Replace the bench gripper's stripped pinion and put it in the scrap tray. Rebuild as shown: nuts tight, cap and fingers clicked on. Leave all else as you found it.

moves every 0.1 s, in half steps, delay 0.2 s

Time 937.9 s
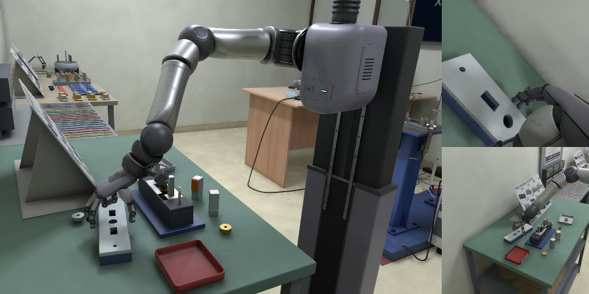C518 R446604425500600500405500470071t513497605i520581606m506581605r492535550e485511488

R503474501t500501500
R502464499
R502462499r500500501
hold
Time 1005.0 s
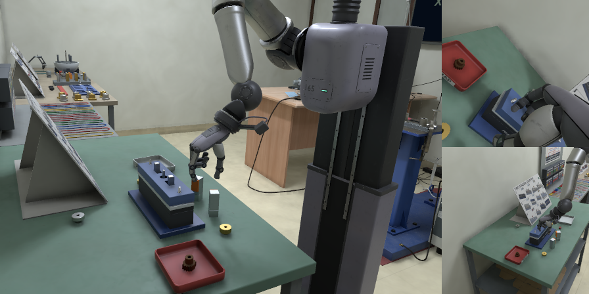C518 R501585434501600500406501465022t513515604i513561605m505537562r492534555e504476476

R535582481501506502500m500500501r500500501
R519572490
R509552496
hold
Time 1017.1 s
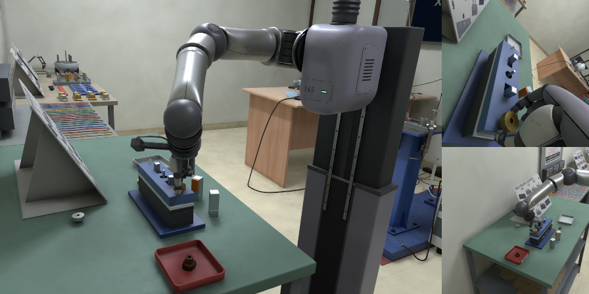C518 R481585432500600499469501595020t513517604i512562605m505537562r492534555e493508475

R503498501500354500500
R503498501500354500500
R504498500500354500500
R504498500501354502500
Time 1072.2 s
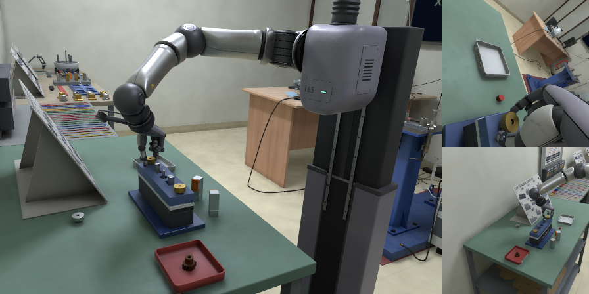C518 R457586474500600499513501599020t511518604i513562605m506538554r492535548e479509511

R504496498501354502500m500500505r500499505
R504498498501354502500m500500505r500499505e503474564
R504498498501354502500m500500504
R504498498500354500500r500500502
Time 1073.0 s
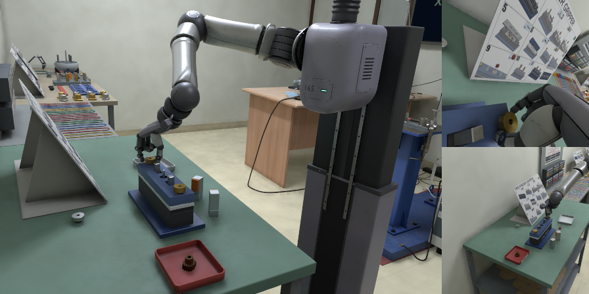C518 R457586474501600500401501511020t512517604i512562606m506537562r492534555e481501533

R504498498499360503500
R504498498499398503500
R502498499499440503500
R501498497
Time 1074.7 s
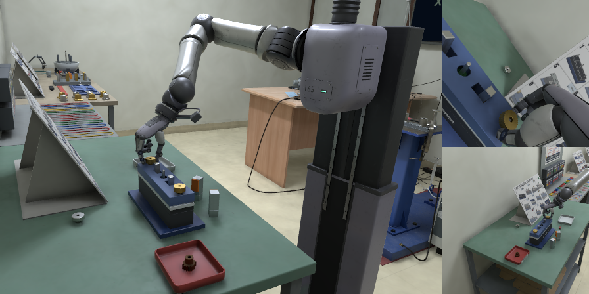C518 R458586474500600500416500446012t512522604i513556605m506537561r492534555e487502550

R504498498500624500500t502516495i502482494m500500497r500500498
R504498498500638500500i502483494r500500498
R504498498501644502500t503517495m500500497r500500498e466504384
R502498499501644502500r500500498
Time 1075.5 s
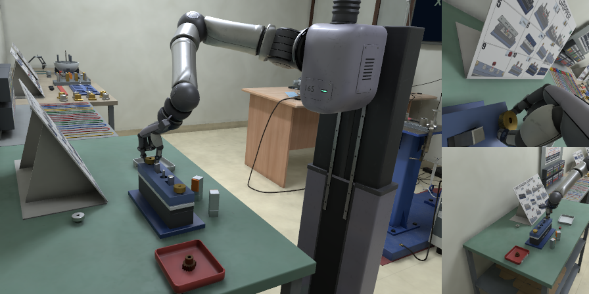C518 R458586474500600499422500563012t511521604i513554605m506537555r492534549e479503522

R501498497502646499500t505518495i502485495m500501499r500501499
R501498497500646500500
R499498498500646500500
R499498498500646500500
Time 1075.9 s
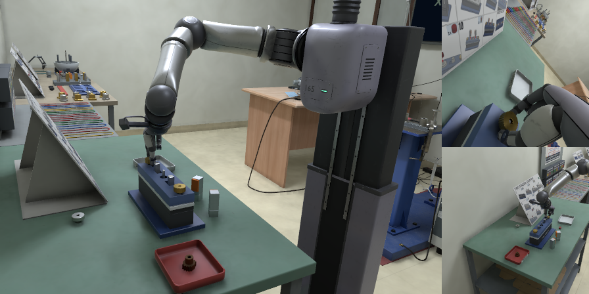C518 R458586474500600500489500599012t510521604i513554605m506537553r492534548e479508512

R497498499500648500500t506518495r500501499
R497498499500648500500
R497498499498648501500e500526546
R496498502498646501500
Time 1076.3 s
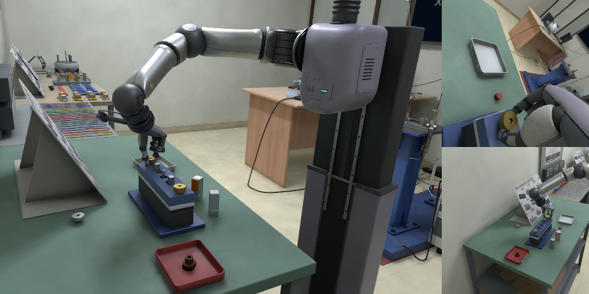C518 R458586474500600500563500578012t511521604i513554605m506538553r492535547e479513511

R496498502498648501500
R497498503500648500500
R497498503500648500500
R497498503498648501500
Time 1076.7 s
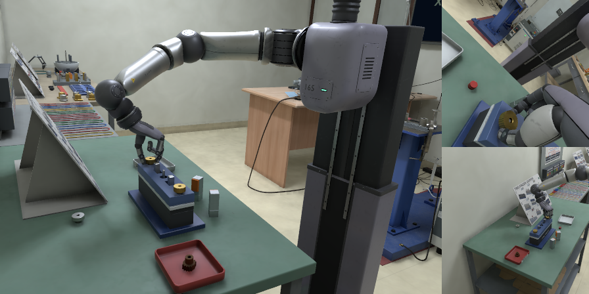C518 R458586473500600500599500511012t511521604i513554605m506538553r492536547e479515522

R497498503498648501500
R498498505498648501500t507518495
R498498505498648501500
R500498504496642502500
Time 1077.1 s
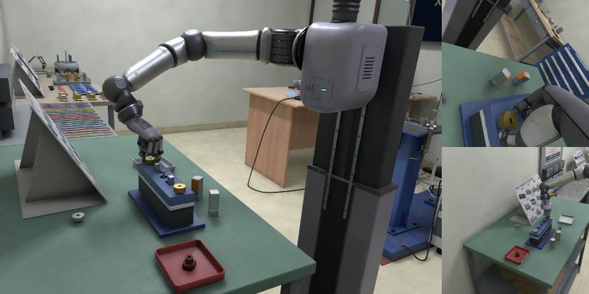C518 R458586473500600501572501430012t510522604i512555605m506538553r492536547e482514539

R501498502496606500500
R501498502
hold
Rt509516495
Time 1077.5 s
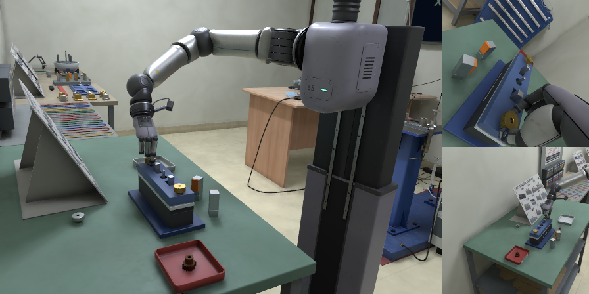C518 R458586473500600501521501402012t510523604i512556605m506538553r492536547e488512552

R498498501499504503500
hold
hold
R498498501501500502500t507512497i502487497
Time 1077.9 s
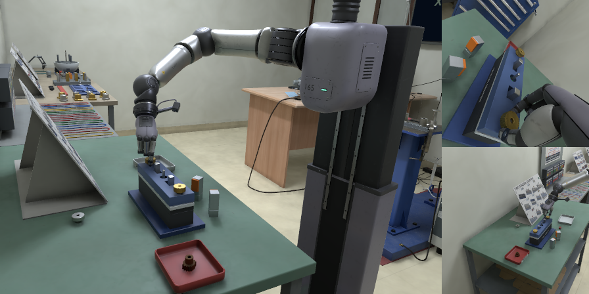C518 R458586473501600500514500401012t511523604i512556605m506538553r492536547e488512553

R499498503501496502500t502504499i501495499
R499498503501490502500t499499500i500501500
R500498500500482500500t499498500i499502500
R500498500500464500500t500496500i500502499
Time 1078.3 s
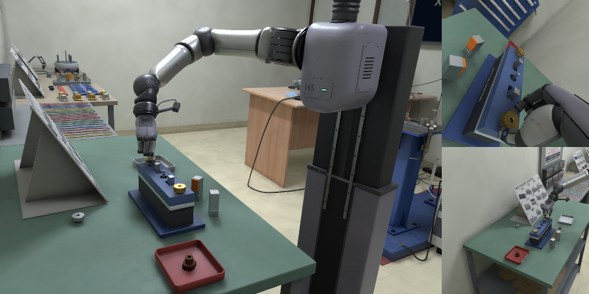C518 R458586474500600500516500401013t511522604i513558606m506538553r492536547e488512553

R499498498500446500500t500495500i500503499
R501500497500432500500t501496500m500499504r500499504
R501498497498430501500i500502500m500498506
R504498498498448501500t501499500m500499506r500499504
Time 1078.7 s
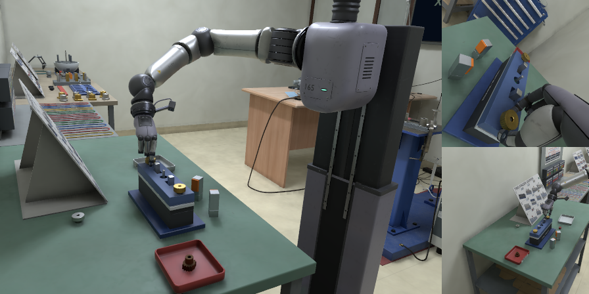C518 R458586474500600500535500406018t511519604i512561605m506538553r492536547e486512548

Rt501499500i500500501m499500505r500499505
R502498499500488500500i500499500m499501504
Rr500500504
Rr500500502
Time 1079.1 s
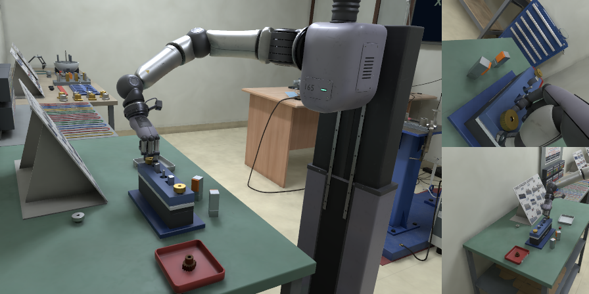C518 R458586474500600499559500419020t512517604i512562606m505536561r492534554e484513544

hold
Rt500503500i500496500
R503498501500502500500t500504500i500495500
R502498499500504500500
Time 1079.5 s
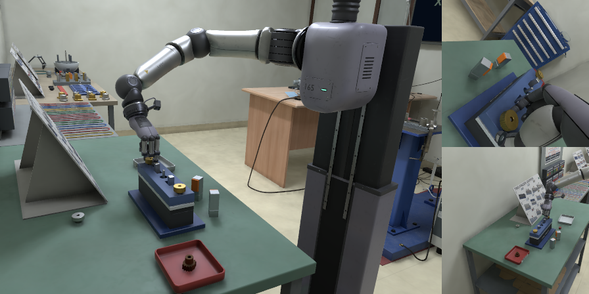C518 R458586474500600500559500420018t512518604i513560605m505537562r492534556e484513543

R502498499500506500500t500503501i500499500
R502500499500508500500t500503501i500501500
R502500499500508500500t500504500i500501500
R502500499501508502500t500505500
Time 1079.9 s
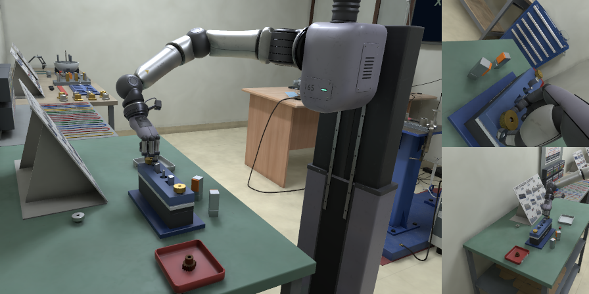C518 R458586474500600500557499418014t512521605i513559605m505537562r492534556e484513544

R502498499501508502500t500501500i500499500
R502498499500514500500t502514496i502485496m500500499r500500499e509506516
R502498499500530500500t503527489i504472490m500500497r500500497
R502498499500550500500t505536482i506465483
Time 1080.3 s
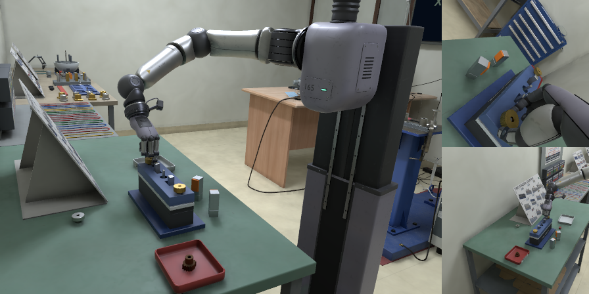C518 R458586474500600500553500415012t512524605i513559605m505537562r492534555e484513545

R502498499500564500500m500500497
R502498499500568500500t507535482m500500497r500500498
R501498497500552500500i505466483r500500498
Rt512534482m500500497r500500498
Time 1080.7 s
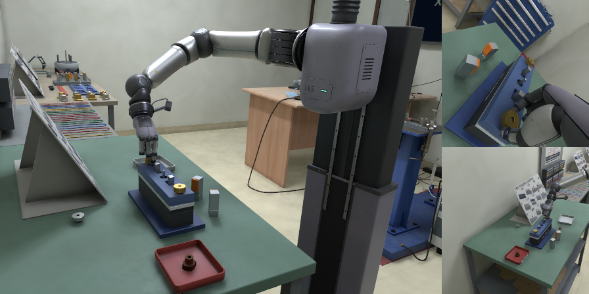C518 R458586474500600500523500403009t506526604i514557605m505537558r492534552e487513551

hold
Rt514535482m501500498r500500498
Rm501500498r500500498
hold
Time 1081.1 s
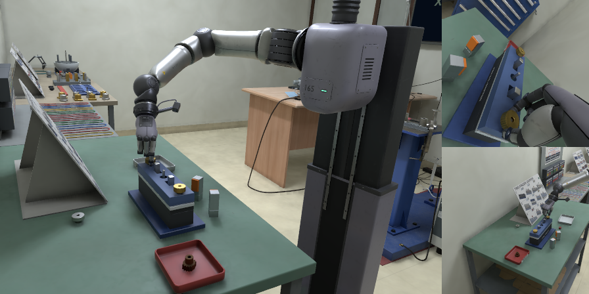C518 R458586474500600500514500401009t507526604i514556605m505537555r492534550e488512553

Rt511528488i503474489
R500496500t504510498i501491498
Rt499499500i500501500m500500501r500500501
Rt500498500i501502500
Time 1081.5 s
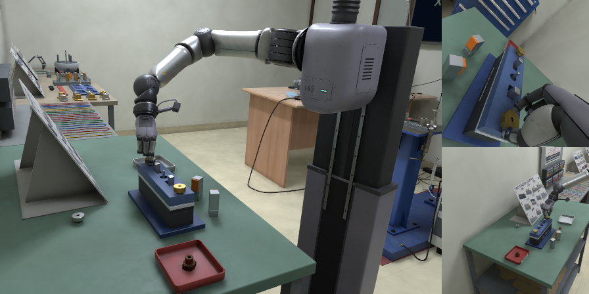C518 R458586474500600500514500401010t507525604i514557605m506537554r492534549e488512553

Rt500497500i500503500
Rt500496500i500503500
Rt503489500i499509500m499500504r500500503
Rt504491500i498507500m499500505r500500504
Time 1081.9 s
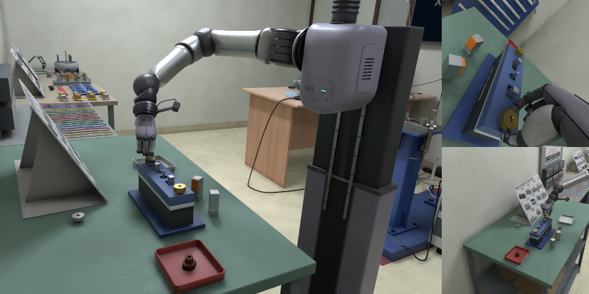C518 R458586474500600500514500401016t507521604i515561605m506537555r492534550e488512553

Rt505494500i499503500m500500505r500500504
R504494498i499499500m500500504r500500503
R504478498500496500500
R503458497500486500500t501500500m500500502
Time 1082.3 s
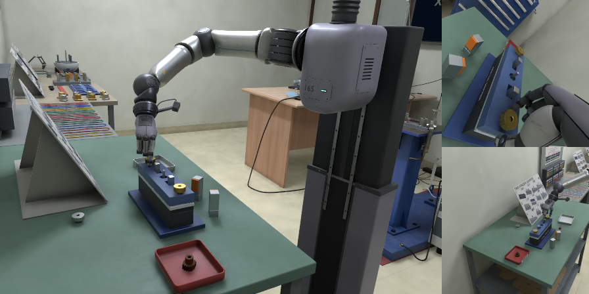C518 R458586474500600500514500401026t511514604i513566605m505537560r492534554e488512553

R500454489500452500500
R499460483500414500500
R498474475500382500500r500500501
R498482470500366500500
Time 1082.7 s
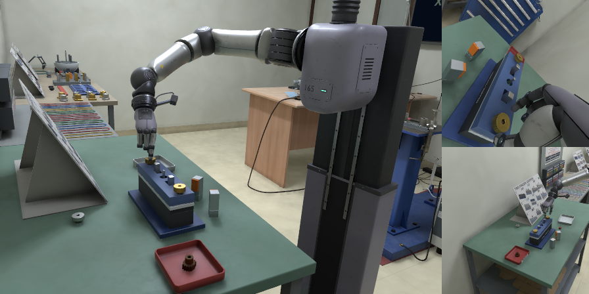C518 R458580473500600501533501406025t512513604i513565605m505537562r492534555e487511551

R497488468497362499500
R498490470497360499500
R498492470499360498500
R498496470500360500500
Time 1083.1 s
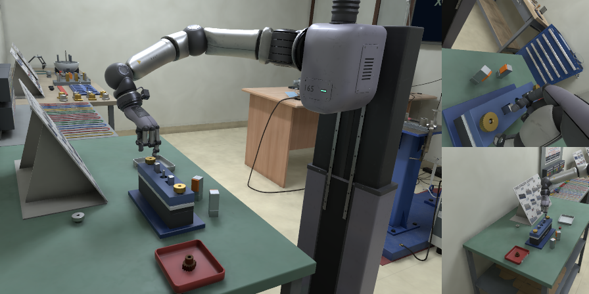C518 R457578468500600500591500460025t512513604i513565605m505537562r492534556e480511531

R498498470500360500500
R498498470503360501500
R497500473503360501500
R495500472503360501500
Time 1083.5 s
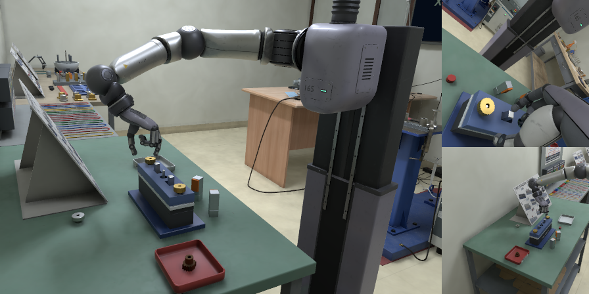C518 R456578464500600499594500533025t512513604i513565605m505537562r492534556e479512510

R493500473501358502500
R490502472501358502500
R491502473501358502500e509464466
R490504472501360502500e507462486
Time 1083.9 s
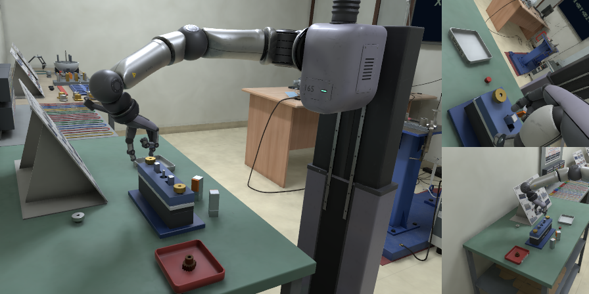C518 R454578459500600499545501589025t512513604i513565605m505537562r492534556e481511497

R490504472503360501500e504462498
R489506470502360499500e501464513
R487506471500360500500
R485508470500360500500
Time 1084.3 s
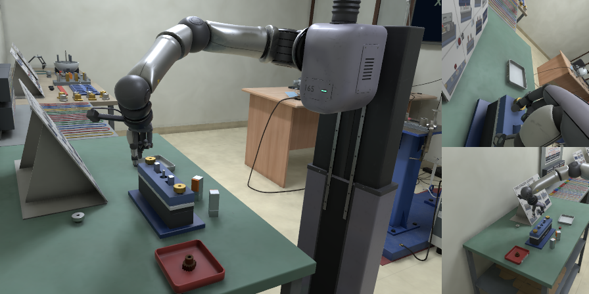C518 R453579456500600500480500598025t512513604i513565605m505537562r492534556e482505496

R485508470500360500500
R482510468501360502500
R477512466501360502500
R471516462500362500500
